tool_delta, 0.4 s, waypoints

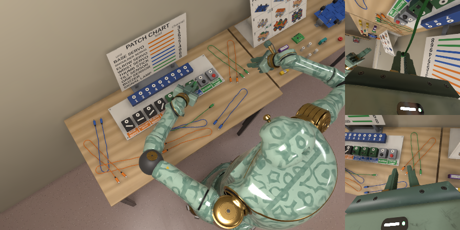R 406 1192 731, -52 77 38, 60 1 80, 26. L 119 1214 619, 45 42 79, -86 0 50, 10. Base. Camera 1412, 1 93 36, 100 -1 0

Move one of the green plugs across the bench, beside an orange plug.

R500500499499500501500 L494569436449491479490 B500500500
